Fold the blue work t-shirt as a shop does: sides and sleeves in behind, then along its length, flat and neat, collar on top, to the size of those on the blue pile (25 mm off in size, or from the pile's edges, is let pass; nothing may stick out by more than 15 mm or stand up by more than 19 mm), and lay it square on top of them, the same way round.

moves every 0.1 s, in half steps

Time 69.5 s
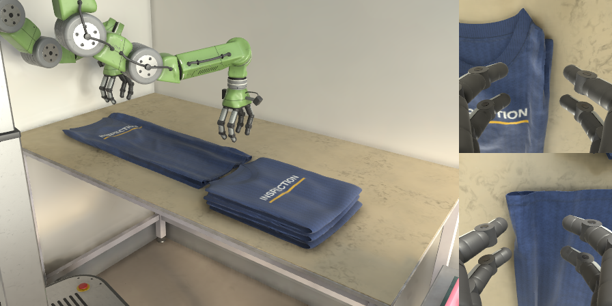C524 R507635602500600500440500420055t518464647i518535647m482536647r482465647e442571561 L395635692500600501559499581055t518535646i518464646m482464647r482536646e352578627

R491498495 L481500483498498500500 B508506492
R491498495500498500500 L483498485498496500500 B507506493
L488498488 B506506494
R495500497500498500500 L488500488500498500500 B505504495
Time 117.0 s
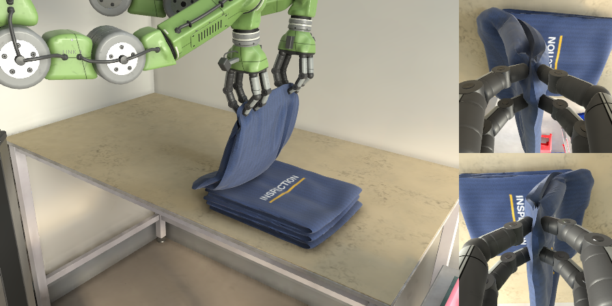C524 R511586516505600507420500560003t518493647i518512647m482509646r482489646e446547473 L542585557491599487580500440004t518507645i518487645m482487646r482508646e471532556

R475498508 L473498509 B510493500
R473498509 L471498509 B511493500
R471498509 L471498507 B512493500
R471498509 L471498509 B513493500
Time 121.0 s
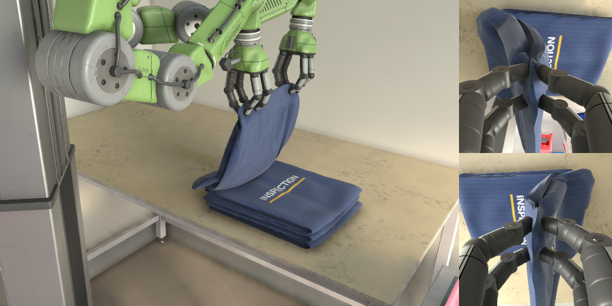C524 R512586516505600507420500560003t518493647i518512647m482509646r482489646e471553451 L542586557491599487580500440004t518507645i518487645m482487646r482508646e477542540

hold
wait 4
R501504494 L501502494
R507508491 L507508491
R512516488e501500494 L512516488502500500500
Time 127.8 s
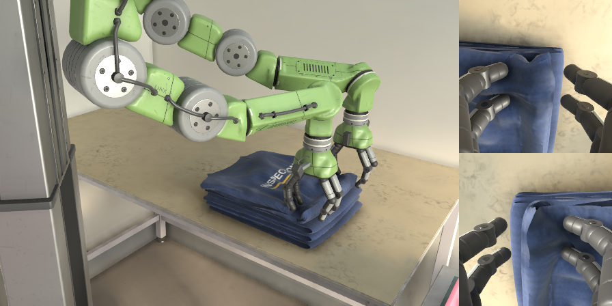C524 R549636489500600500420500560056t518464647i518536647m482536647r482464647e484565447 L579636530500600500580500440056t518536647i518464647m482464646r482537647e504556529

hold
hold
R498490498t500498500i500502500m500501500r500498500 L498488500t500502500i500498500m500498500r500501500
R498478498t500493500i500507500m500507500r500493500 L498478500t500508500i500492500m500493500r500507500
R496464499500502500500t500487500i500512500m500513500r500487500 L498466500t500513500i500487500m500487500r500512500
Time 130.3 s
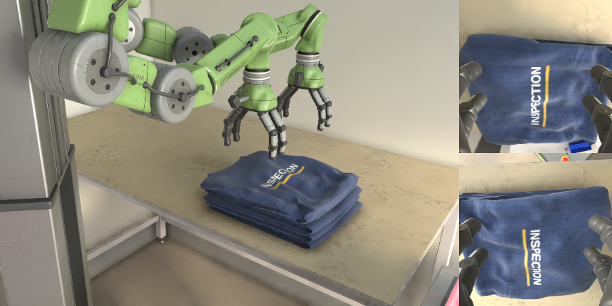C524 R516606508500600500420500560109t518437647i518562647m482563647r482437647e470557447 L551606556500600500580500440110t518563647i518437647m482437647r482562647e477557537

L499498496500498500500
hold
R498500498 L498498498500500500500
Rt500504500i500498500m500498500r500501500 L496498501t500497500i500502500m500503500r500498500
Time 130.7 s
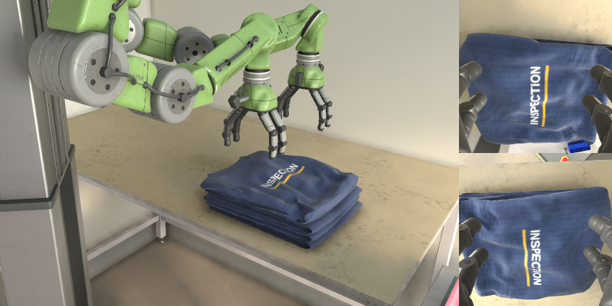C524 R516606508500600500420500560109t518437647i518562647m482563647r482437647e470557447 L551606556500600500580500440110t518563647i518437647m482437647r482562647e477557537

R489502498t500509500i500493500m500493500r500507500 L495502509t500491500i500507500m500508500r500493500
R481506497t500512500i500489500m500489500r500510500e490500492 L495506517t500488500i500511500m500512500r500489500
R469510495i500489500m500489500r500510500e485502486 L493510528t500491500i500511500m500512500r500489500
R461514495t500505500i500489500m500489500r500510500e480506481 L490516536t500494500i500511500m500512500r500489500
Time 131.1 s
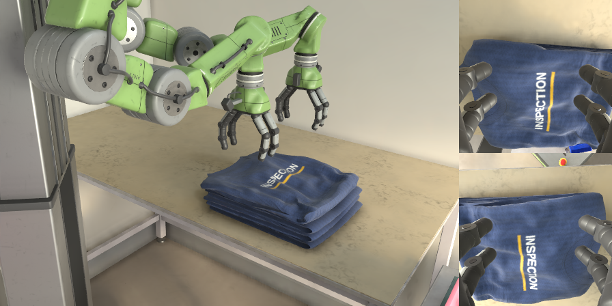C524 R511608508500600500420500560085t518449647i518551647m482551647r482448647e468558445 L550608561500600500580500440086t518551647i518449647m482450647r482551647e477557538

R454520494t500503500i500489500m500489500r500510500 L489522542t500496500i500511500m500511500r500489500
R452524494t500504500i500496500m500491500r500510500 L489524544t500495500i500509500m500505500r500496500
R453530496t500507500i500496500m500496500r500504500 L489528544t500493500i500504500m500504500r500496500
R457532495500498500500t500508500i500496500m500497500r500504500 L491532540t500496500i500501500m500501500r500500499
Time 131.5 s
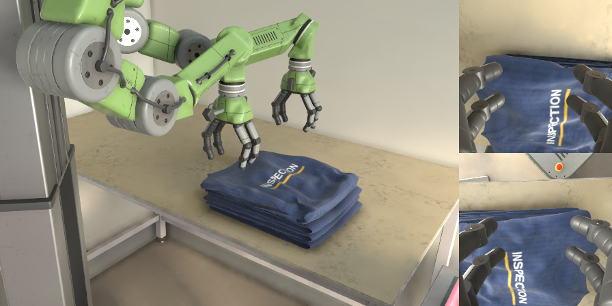C524 R501614507500600500420500560071t518456647i518543647m482542647r482457647e464561441 L548614570500600500580500440070t518544647i518458647m482458647r482543647e477559541

R461532495t500502500i500490499m500490499r500509499 L492534536t500497500i500510499m500512499r500488499
R467534496t500500499i500499500m500498500r500502500 L491534532i500502500m500502500r500498500
R471536497t500504499i500495499m500496499r500505499 L492538524t500496500i500505500m500505500r500495500
R473538497502500500500t500503500i500502500m500504500r500498500 L493538519t500497500i500497500m500496500r500503500
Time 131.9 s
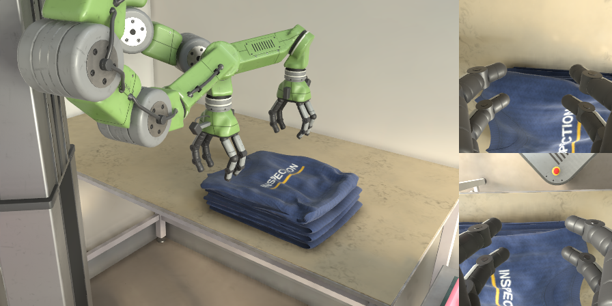C524 R494622506500600500420500560061t518460646i518537646m482537646r482463646e461565437 L547623577500600500580500440062t518541647i518463647m482464647r482538646e477561544

R477540496i500502500m500503500r500498500 L495540517r500502500
R479542498 L495544515
R484546499 L496548513
R486548498 L496550511
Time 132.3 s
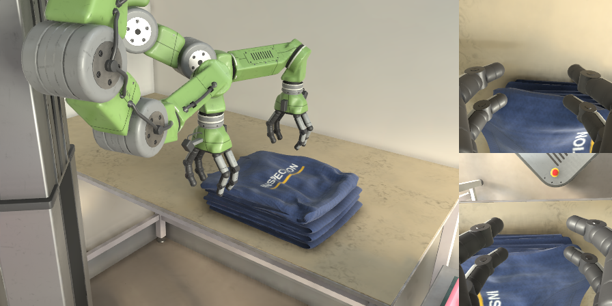C524 R490632506500600500420500560063t518460647i518540646m482540647r482461647e460568435 L546633581500600500580500440063t518540647i518461647m482461646r482540646e478564545

R487544498 L497546509
R491540497 L497542505
R493530497 L496532503
R495522497 L496522501
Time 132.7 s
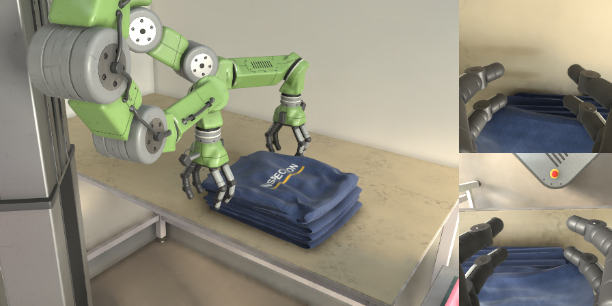C524 R489640506500600500420500560063t518460647i518540646m482540647r482460647e460571434 L546642582500600500580500440064t518540647i518460647m482460646r482540646e478566546

R498510498 L498508498500502498500
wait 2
L500498498
hold
R500500500 L497498496
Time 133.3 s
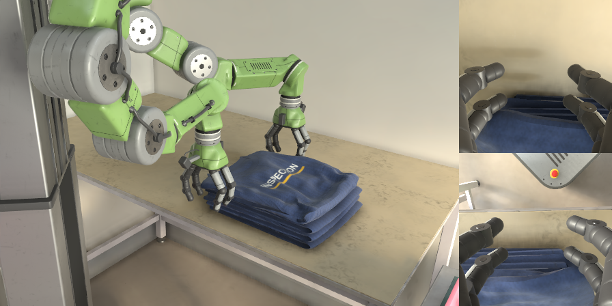C524 R489641506500600500420500560063t518460647i518540646m482540647r482460647e460571434 L546643582500600499580499440064t518540647i518460647m482460646r482540646e478567546

R502500502 L495498495
R503498504 L494496491
R503498506 L494496489
R505500505 L492496489
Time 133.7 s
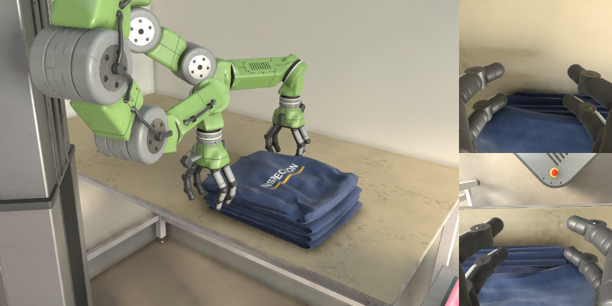C524 R490641507500600500420500560063t518460647i518540646m482540647r482460647e460571436 L545642581500600500580499440064t518540647i518460647m482460646r482540646e477567545

R507500507 L490496488502498502500
R508498509500500500500 L492494487
R506496509 L492494487
R506498509 L492496487
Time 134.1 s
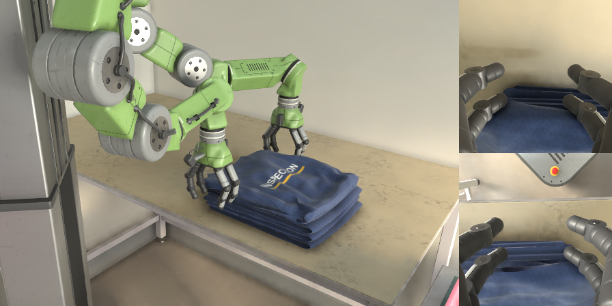C524 R492641509500600500420500560063t518460647i518540646m482540647r482460647e461571438 L543642578500600501580501440064t518540647i518460646m482460646r482540646e475568544

R506498509500500500500 L490496488
R506496509 L490494488
R508496509 L490494488
R508496509 L490494488
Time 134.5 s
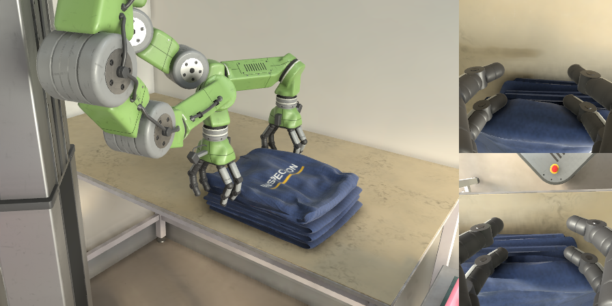C524 R493640512500600500420500560063t518460647i518540646m482540647r482460647e463571441 L542641576500600501580501440064t518540647i518460647m482460646r482540646e473568542

R505498507 L490494488
R505496507 L492496487
R505496505 L492496489m500499501
R503498504 L494494491
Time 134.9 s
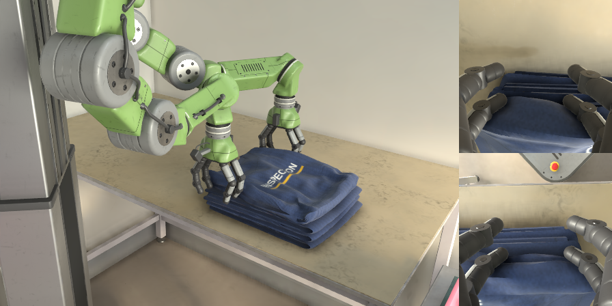C524 R495640514500600500420500560063t518460647i518540646m482540647r482460647e464571443 L540640574500600501580501440064t518540647i518460646m482460646r482540646e471569541

R502498502 L495496495
R500498500 L497498496m500501500
Rr500499500
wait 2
L498498498
hold
Lr500501500
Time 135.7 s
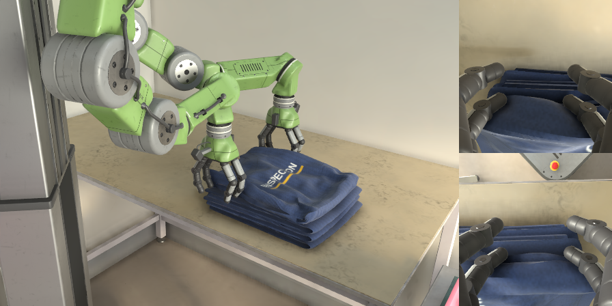C524 R495639514500600500420500560063t518460647i518540646m482540647r482460647e464571444 L540640573500600501580501440064t518540647i518460646m482460647r482540646e470569540

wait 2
R497498496 L500496500
R495498493 L502496502
R492498489 L505496505
R490498488 L506498509
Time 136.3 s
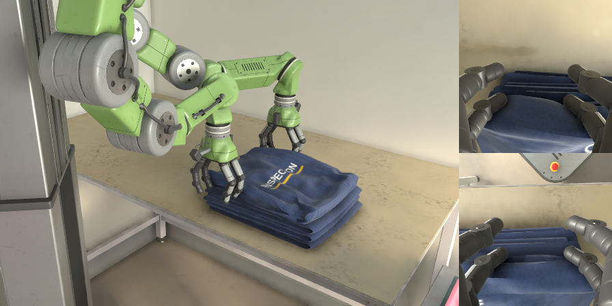C524 R494639513500600500420500560063t518460647i518540646m482540647r482460647e463571442 L541639574500600501580501440064t518540647i518460646m482460647r482540646e471569541

R487498486 L508496513
R487498484 L511496514500500498500
R487498482 L511496514
R487498482 L511494514
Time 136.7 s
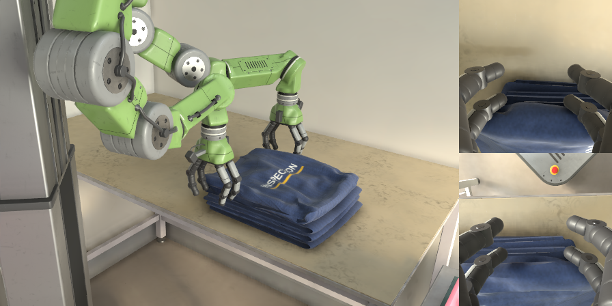C524 R492639509500600500420500560063t518460647i518540646m482540647r482460647e462571439 L543639578500600500580500440064t518540647i518460646m482460647r482540646e474568543

R487498484 L508496511
R489498486 L508496509
R492498489 L505498507
R493498493 L503496506
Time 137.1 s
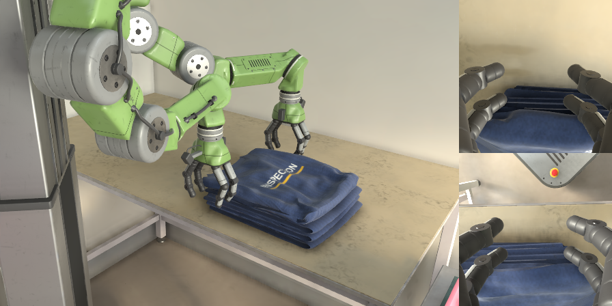C524 R490639507500600500420500560063t518460647i518540646m482540647r482460647e460571436 L545639580500600500580500440064t518540647i518460646m482460647r482540646e476567545

L500498502
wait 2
L498498498
R500498498t500497500i500503500m500503500r500498500 L498496498t500503500i500497500m500497500r500502500
R500490498t500492500i500509500m500509500r500492500 L498488498t500508500i500491500m500492500r500508500
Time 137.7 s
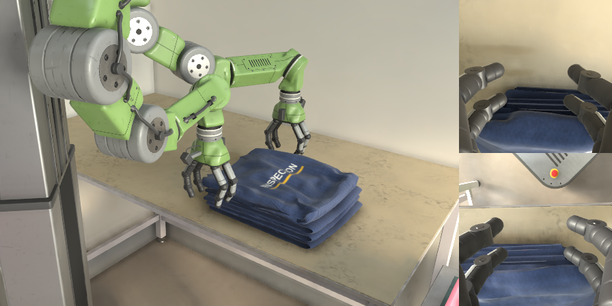C524 R490639507500600500420500560065t518460647i518540647m482540647r482459647e460571436 L545638581500600500580500440065t518541647i518460647m482460647r482541646e477567545

R500480498t500487500i500514500m500514500r500487500 L497480496t500513500i500486500m500487500r500513500
R500468498t500484500i500516500m500517500r500483500 L497468494t500516500i500483500m500483500r500517500
R502458500t500485500i500517500m500517500r500482500e503480504 L499458492498502500500t500517500i500482500m500482500r500518500e500498498
R506450501t500485500i500517500m500517500r500482500 L498450490t500517500i500483500m500482500r500518500
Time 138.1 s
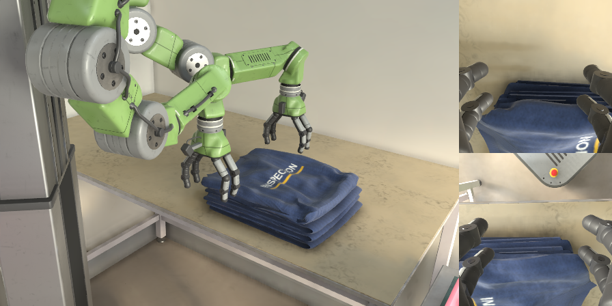C524 R490632507500600500420500560101t518441647i518558647m482559647r482441647e460569436 L545632580501600500580499440102t518559647i518441647m482441647r482559647e476566545

R508450501 L498450488t500510500m500489499
R513452502t500493500 L497450484t500506499m500495499
R517454505t500495500i500502500 L496452478r500501500
R524456510t500498500 L495456470t500501500
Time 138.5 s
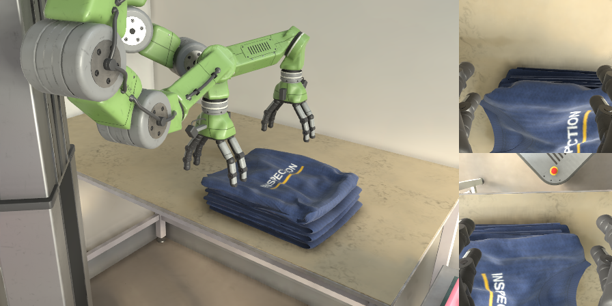C524 R493622508500600500420500560125t518429647i518570647m482570647r482429647e461565438 L544622577501600500580499440125t518571647i518430647m482430647r482571647e475564543

R531458513 L494456467
R537460516 L491460461
R540462517 L492462455
R540468517 L492468455
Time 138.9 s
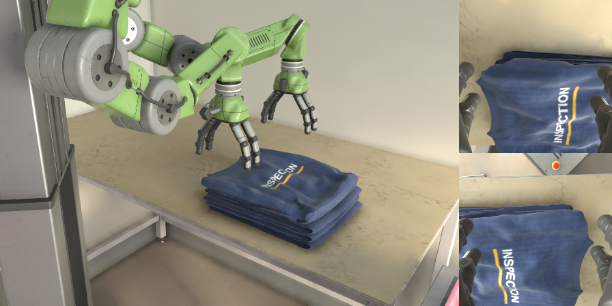C524 R501613512500600500420500560126t518429647i518571647m482570647r482429647e465561444 L543613569501600500580499440125t518571647i518430647m482430647r482571647e472562540

R538474518 L492474457
R531482513500500500500 L494482465
R522488508 L496488474
R511494504 L498492486
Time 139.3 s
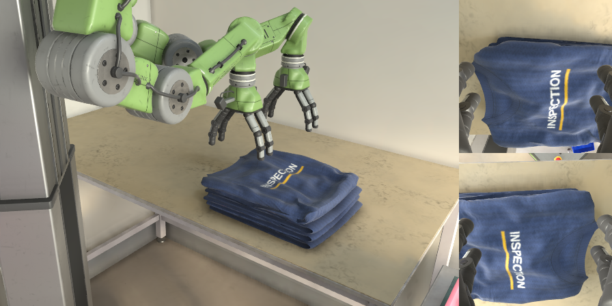C524 R508609515499600500420500560126t518429647i518571647m482570647r482429647e470559450 L543609561500600500580499440125t518571647i518430647m482430647r482571647e471561537

L497498494
R498498498
L498498498
hold
hold
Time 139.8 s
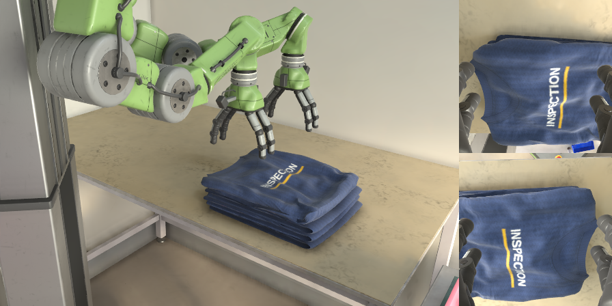C524 R509609515500600500420500560126t518429647i518571647m482570647r482429647e470558450 L542609561500600499580499440125t518571647i518430647m482430647r482571647e470561537

R507500493 L507498493
R516500485 L516498485
R524500475 L526500475
R533500470 L535500468
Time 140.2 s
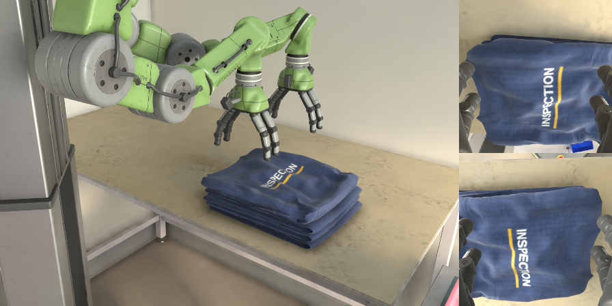C524 R512609513500600500420500560126t518429647i518571647m482570647r482429647e470558449 L546609558500600499580500440125t518571647i518430647m482430647r482571647e473560537

R539498467 L539498467502500500500
R537498467 L537496469
R528500475 L528498475500498500500
R517500483 L517498481
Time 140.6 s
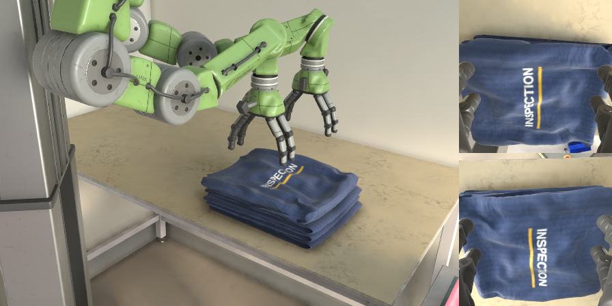C524 R520609507499600500420499560126t518429647i518571647m482570647r482429647e472558448 L554609552499600500580501440125t518571647i518430647m482430647r482571647e480559536

R507498491 L508498488
R501498496
hold
hold
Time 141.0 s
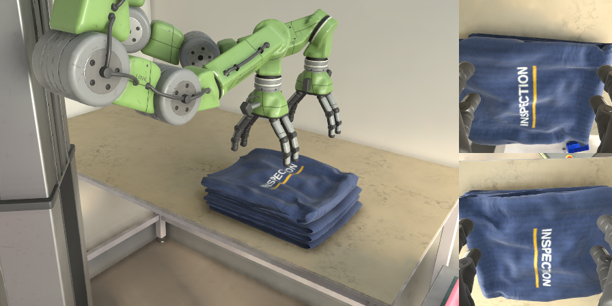C524 R522609506500600500420500560126t518429647i518571647m482570647r482429647e472558447 L556609551500600500580500440125t518571647i518430647m482430647r482571647e481559536

L498498500
hold
hold
R498498498 L498498500
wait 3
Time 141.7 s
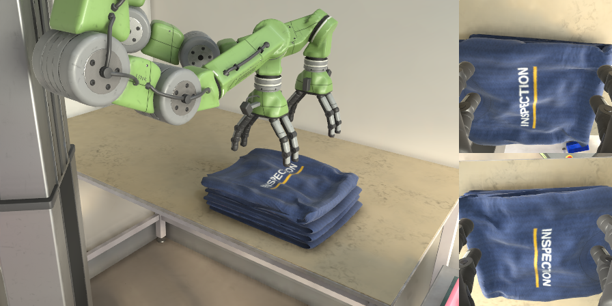C524 R522609506500600500420500560126t518429647i518571647m482570647r482429647e472558447 L556608551500600500580500440125t518571647i518430647m482430647r482571647e481559536

R500500498t500506500i500495500m500495500r500505500 L499500496t500495500i500505500m500506500r500495500
R503502495t500511500i500489500m500489500r500510500 L501502496t500489500i500511500m500511500r500489500
R505506493t500511500i500489500m500489500r500511500 L505506493t500489500i500511500m500512500r500489500
R507508493t500508499i500489499m500490499r500510499 L507508491t500492500i500511500m500511500r500489500
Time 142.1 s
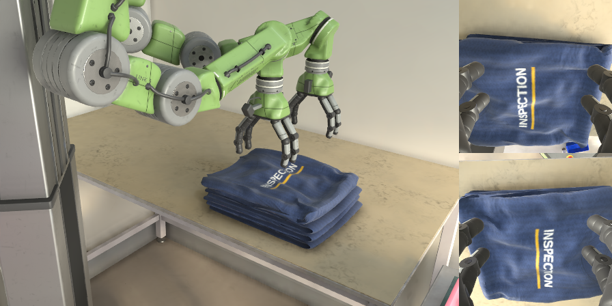C524 R523610505499600500420500560102t518441647i518559647m482559647r482440647e473558447 L557610550500600500580500440102t518559647i518441647m482442647r482559647e482559536

R511510492t500505500i500489500m500489500r500510500 L506508489t500495500i500511500m500512500r500489500
R511510492t500504500i500489500m500489500r500511500 L506510487t500496500i500511500m500512500r500489500
R510510490t500506500i500488500m500488500r500511500 L508510488t500494500i500511500m500512500r500489500
R510512490t500507500i500488500m500489500r500511500 L508510488t500493500i500511500m500512500r500489500
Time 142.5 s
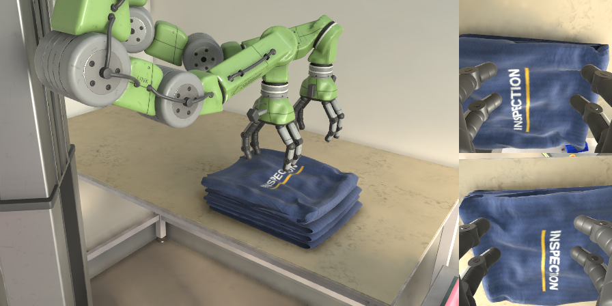C524 R526612503499600500420500560081t518448647i518545647m482545647r482453647e474559447 L559612548500600500580500440082t518553647i518454647m482456647r482546647e483560535

R509514492502502498500t500508500i500488500m500488500r500511500 L506512489t500491500i500511500m500512500r500489500
R509512492t500509500i500488500m500488500r500512500 L507510491t500491500i500511500m500512500r500488500
R508512490t500509500i500488500m500488500r500512500 L507510491t500491500i500512500m500512500r500488500
R507514491t500509500i500488500m500488500r500512500 L507512491t500492500i500512500m500512500r500488500
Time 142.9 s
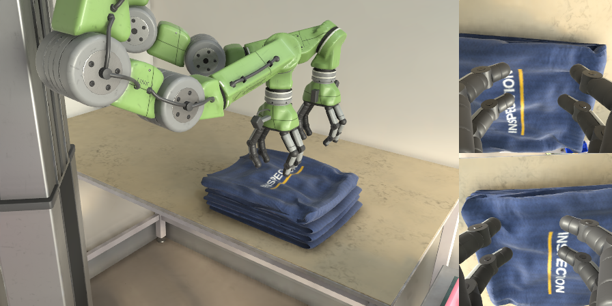C524 R528615502500600501420500560059t518458647i518533647m482533647r482466647e474561447 L560615546500600500580500441060t518542647i518466647m482469647r482534647e485560534

R507514493t500510500i500488500m500488500r500513500 L505514491t500490500i500513500m500512500r500487500
R507512495t500512500i500488500m500487500r500513500 L505512491t500488500i500513500m500511500r500487500
R505514495t500512500i500494500m500494500r500508500 L505512491t500487500i500506500m500506500r500494500
R505514495t500513500i500494500m500494500r500506500 L503512491t500486499i500506499m500505499r500494499
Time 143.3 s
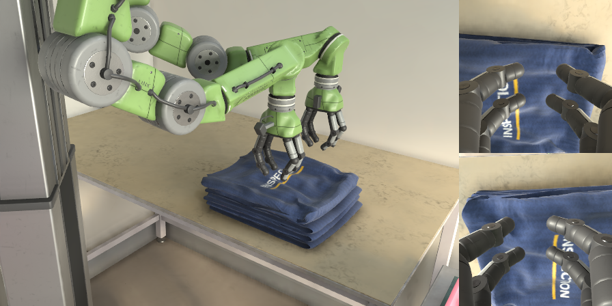C524 R530619501500600500420500560029t518474647i518519647m482519647r482480647e474562447 L562618545500600500580500440030t518526647i518480647m482482647r482520647e486561534

R505514493t500512500r500504500 L503512491t500495499
R503514493t500506498i500489496m500488496r500512496 L503512493500502498500t500493497i500514496m500512496r500486496
R503514495t500502500i500499500m500499500r500502500 L503512493t500497500i500501500m500501500r500498500
R504514497t500502500r500499500 L501514496t500497501i500498501m500498501
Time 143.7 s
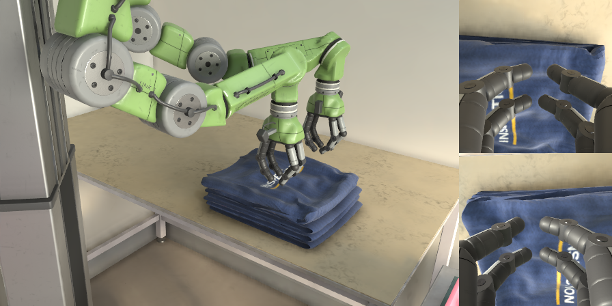C524 R531622500500600500420500561015t518482646i518513646m482513646r482487646e475563446 L563621543500600500580500440015t518519646i518487645m482488645r482512645e486562534

R501514496 L501514496t500498501
R503514495 L501514496t500496498i500506498m500506498r500494498
R503516495m500501500 L501514494t500498500i500499500m500499500r500501500
R501516496 L501514494m500498501
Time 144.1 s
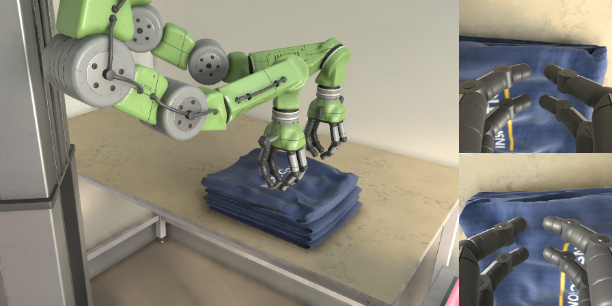C524 R532626499500600500420500560016t518484646i518516647m482516647r482484646e475564446 L564625543500600500580500440013t518516646i518487646m482487645r482513646e487563533

R502516498 L501516496
R502516498 L501516496
R501518496 L501516496502500500500
R502518498 L499516496
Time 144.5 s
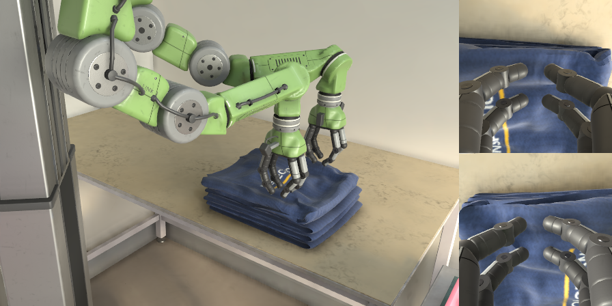C524 R533630499500600500420500560016t518484646i518516647m482516647r482484646e475565446 L565629542500600500580500440016t518516647i518484646m482485647r482515646e488564533

R500516498 L500514498
R498512498 L500512498
R498510498 L500508498
R500506498 L498504498
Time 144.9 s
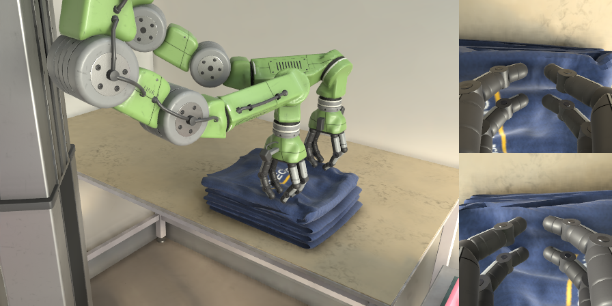C524 R533633499500600500420500560016t518484646i518516647m482516647r482484646e476567446 L565631542500600500580500440016t518516647i518484646m482485647r482515646e488564533

R500502498 L498502498
R498500498 L498500498
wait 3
R498500500 L498500500
R498502500 L498502498
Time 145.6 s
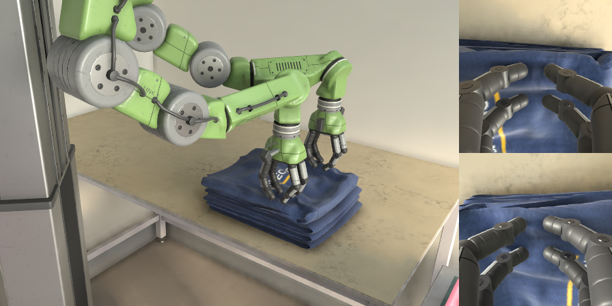C524 R533633499500600501420500560016t518484646i518516647m482516647r482484646e476567446 L565632542500600500580500440016t518516647i518484646m482485647r482515646e488565533

R498504498 L498504498
R498506498
R498506498 L498500500
R498504498 L498500500
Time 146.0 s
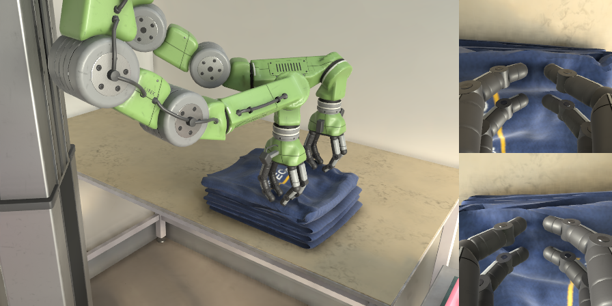C524 R533634499500600501420500560016t518484646i518516647m482516647r482484646e476567446 L565633542500600501580500440016t518516647i518484646m482485647r482515646e488565533

R500504498 L498502498
hold
L498500498
R498500498 L498500498
